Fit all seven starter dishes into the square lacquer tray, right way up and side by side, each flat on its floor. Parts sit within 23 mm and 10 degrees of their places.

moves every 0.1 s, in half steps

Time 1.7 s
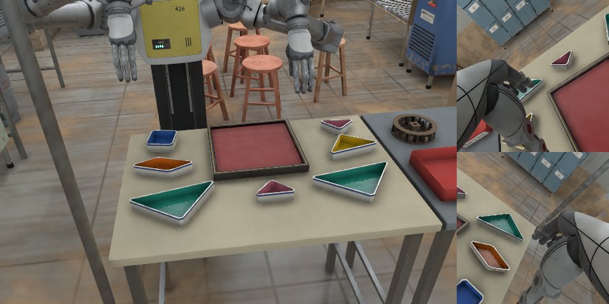C534 R427609519500600500513500401104t509490633i525612635m507613635r489613631e339578546 L546629530500600500487500599103t509510633i525388635m507387635r489387631e588625616

R497498503 L499498501
B502503500
B506511500
B512522500
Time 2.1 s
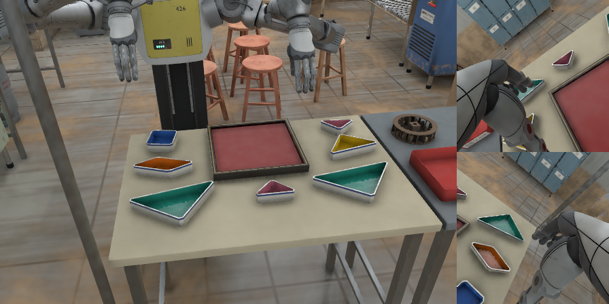C534 R429609519500600500513500401104t509490633i525612635m507613635r489613631e341578546 L548628529500600500487500599103t509510633i525388635m507387635r489387631e590625615

R507500499 L506502500 B518533500
B523542500
B526549500
B529554500
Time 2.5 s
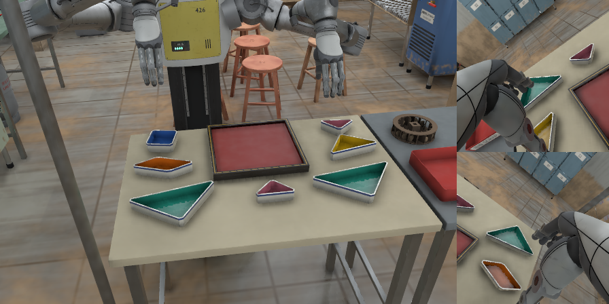C534 R450609510500600500513500401104t509490633i525612635m507613635r489613631e359578539 L569629521500600500487500599103t509510633i525388635m507387635r489387631e607625608

B531557501
B532558501
B530556500
B528553500
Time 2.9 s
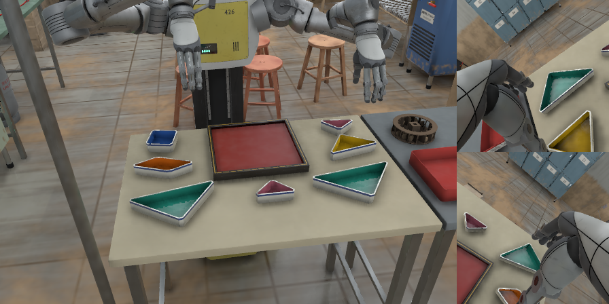C534 R476609500500600500513500401104t509490633i525612635m507613635r489613631e384578529 L595629511500600500487500599103t509510633i525388635m507387635r489387631e633625599

B525546500
B521538500
B515528500
B509518500
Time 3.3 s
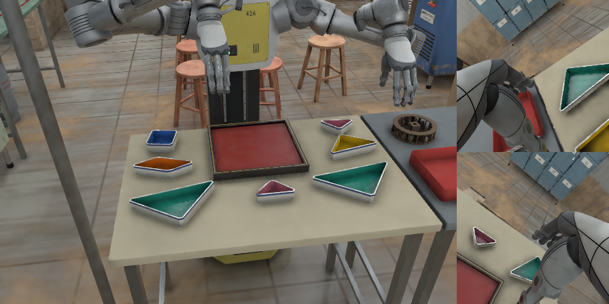C534 R492609494500600500513500401104t509490633i525612635m507613635r489613631e402578522 L611629505499600500487500599103t509510633i525388635m507387635r489387631e651625592

hold
hold
hold
hold
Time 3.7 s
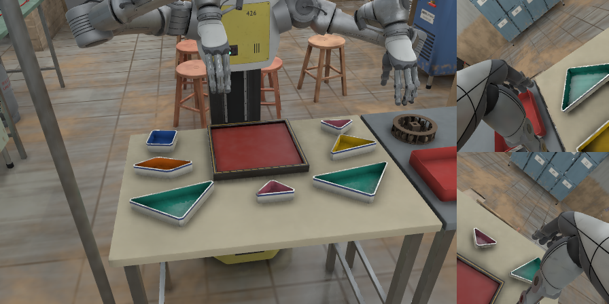C534 R491609495500600500513500401104t509490633i525612635m507613635r489613631e404578522 L610628506500600500487500599103t509510633i525388635m507387635r489387631e653625591

hold
hold
hold
hold
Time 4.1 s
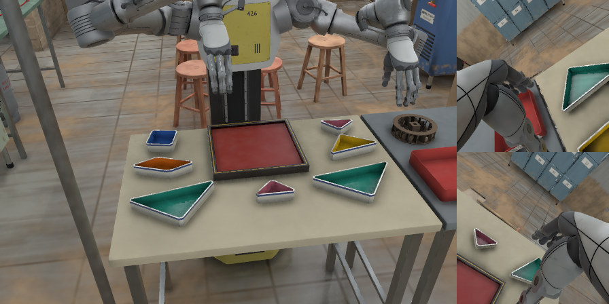C534 R492609495500600500513500401104t509490633i525612635m507613635r489613631e404578521 L611629505500600500487500599103t509510633i525388635m507387635r489387631e653625591

hold
hold
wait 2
R497500503e499500499 Le499500499
Re499496499 L497500503e497496503
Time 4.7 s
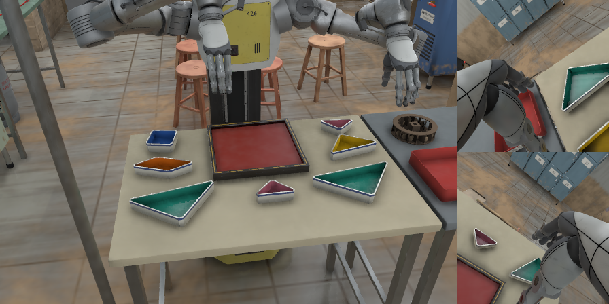C534 R492609495500600500513500401104t509490633i525612635m507613635r489613631e404578521 L611629505500600500487500599103t509510633i525388635m507387635r489387631e653625592

Re499492499 Le497492506
Re497490497 Le496490507
Re497488497 Le496490507
Re497486497 Le496486510
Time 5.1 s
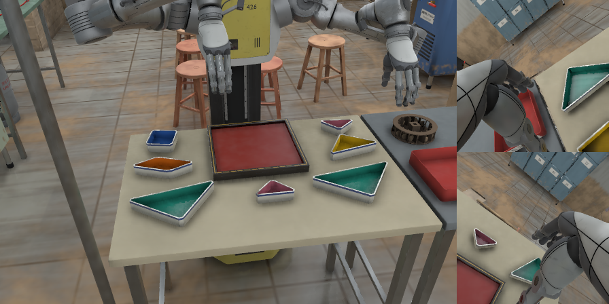C534 R492609495500600500513500401104t509490633i525612635m507613635r489613631e403575521 L611629506500600500487500599103t509510633i525388635m507387635r489387631e652623594

Re497484497 Le494486511
Re497482497 Le494484511
Re497484497 Le494484511
Re499484499 L499498501e494484511
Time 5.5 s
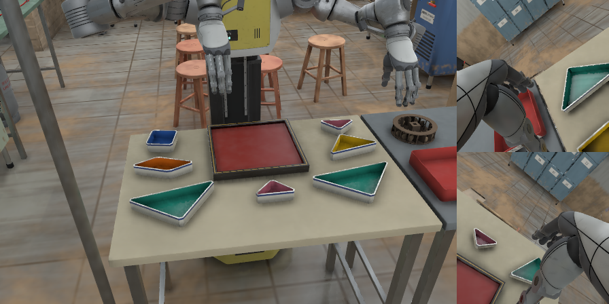C534 R492609495500600500513500401104t509490633i525612635m507613635r489613631e403571521 L611629506500600500487500599103t509510633i525388635m507387635r489387631e651619597

Re499484499 Le494484508
Re499486499 Le494486508
R499498501e499488499 Le494488506
Re499490499 L497496503e496488504
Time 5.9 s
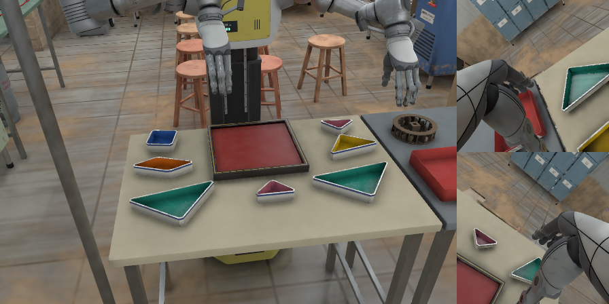C534 R492609495500600500513500401104t509490633i525612635m507613635r489613631e402568521 L611629505500600500487500599103t509510633i525388635m507387635r489387631e650616599

Re500494500 Le496492501
R497496503 L499496501
hold
hold
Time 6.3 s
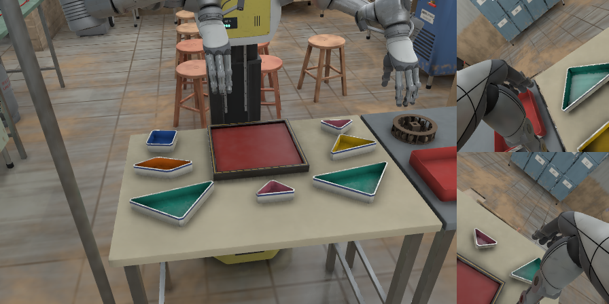C534 R492609495500600500513500401104t509490633i525612635m507613635r489613631e402567521 L611629505500600500487500599103t509510633i525388635m507387635r489387631e650615600

hold
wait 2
Lr499517501
Lr499546491
Li501500500r500567460
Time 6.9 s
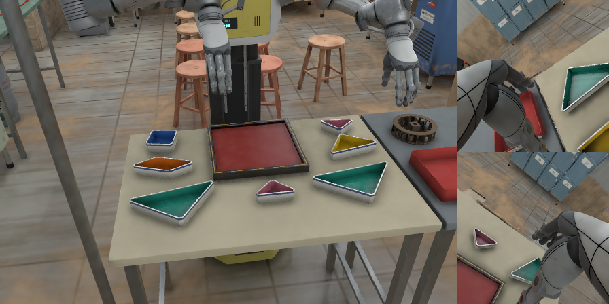C534 R492609495500600500513500401104t509490633i525612635m507613635r489613631e402567521 L611629505500600500487500599103t509510633i525388635m507387635r488406632e650615600

Lr501551443
Lr502523451
Lr501503476
Lr501500492
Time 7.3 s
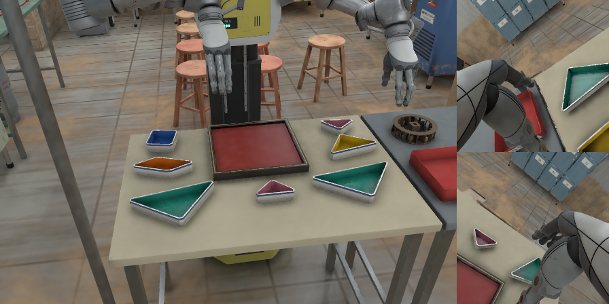C534 R492609495500600500513500401104t509490633i525612635m507613635r489613631e402567521 L611629505500600500487500599103t509510633i526388635m507387635r489457574e650615600

Lr500500498
hold
Rr499483501
Rr499454491
